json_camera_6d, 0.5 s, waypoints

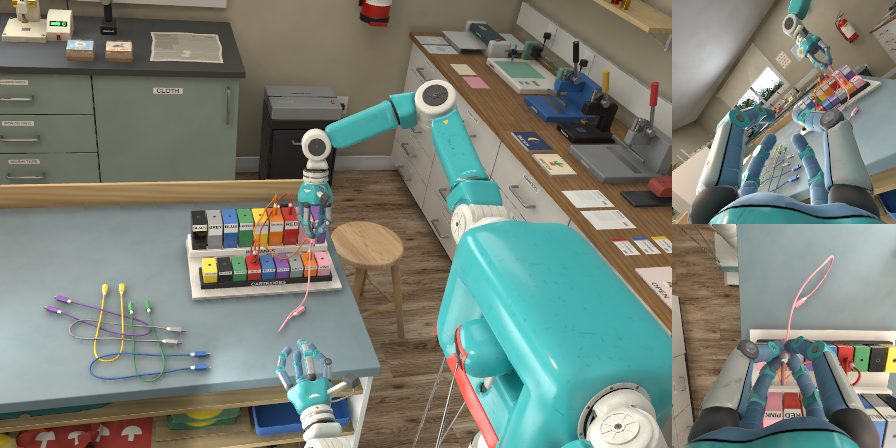R -51 21 1620, -3 96 28, -87 -16 46, 6, tips 0 -9 122, 10 0 123, 0 10 122, -10 0 122. L -70 245 1297, -26 -76 59, 95 -8 31, 30, tips 0 22 124, 22 0 123, 0 -22 123, -22 0 123. Base. Camera 1123, 12 -82 -56
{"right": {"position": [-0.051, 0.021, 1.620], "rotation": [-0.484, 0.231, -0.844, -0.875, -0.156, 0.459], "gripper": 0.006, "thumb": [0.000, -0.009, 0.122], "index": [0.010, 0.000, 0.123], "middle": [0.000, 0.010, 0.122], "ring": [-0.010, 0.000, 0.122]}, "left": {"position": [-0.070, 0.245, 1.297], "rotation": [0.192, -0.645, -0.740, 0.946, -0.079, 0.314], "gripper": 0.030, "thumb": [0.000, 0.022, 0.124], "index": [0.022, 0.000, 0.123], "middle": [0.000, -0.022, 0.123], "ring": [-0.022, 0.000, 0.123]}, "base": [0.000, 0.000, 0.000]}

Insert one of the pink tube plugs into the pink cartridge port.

{"right": {"position": [-0.035, 0.022, 1.714], "rotation": [-0.504, 0.432, -0.748, -0.856, -0.367, 0.364], "gripper": 0.000, "thumb": [0.000, 0.015, 0.104], "index": [-0.026, 0.000, 0.091], "middle": [0.001, -0.024, 0.091], "ring": [0.024, 0.000, 0.092]}, "left": {"position": [-0.070, 0.245, 1.296], "rotation": [0.192, -0.644, -0.740, 0.947, -0.078, 0.313], "gripper": 0.030, "thumb": [0.000, 0.021, 0.124], "index": [0.022, 0.000, 0.123], "middle": [0.000, -0.022, 0.123], "ring": [-0.021, 0.000, 0.123]}, "base": [0.000, 0.000, 0.000]}
